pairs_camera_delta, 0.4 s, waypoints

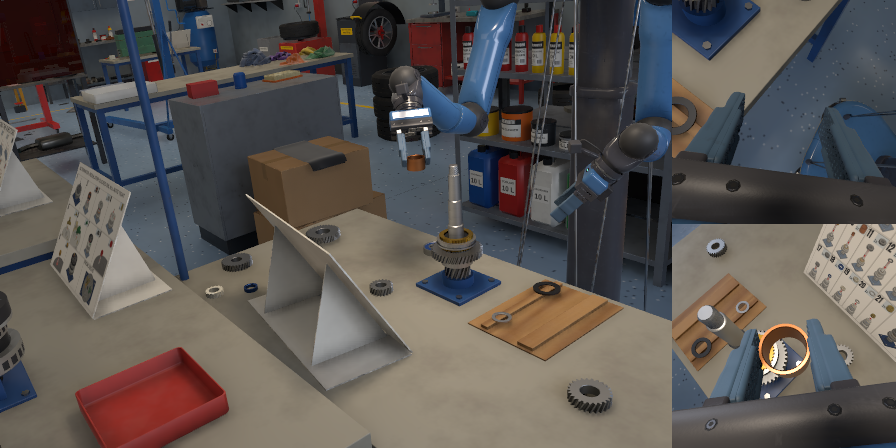R 179 -147 1369, 5 88 -47, -99 10 6, 41. L 520 -36 1414, -54 63 56, 42 -38 82, 68. Base. Camera 695, -11 -92 -37

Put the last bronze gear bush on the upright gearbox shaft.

R: position x=+67 y=-13 z=-59 rotation rx=-0.9 ry=-5.8 rz=-2.4 grip=-12 | L: position x=+0 y=+0 z=+0 | base forward=+0 left=+0 turn_left=+0.0
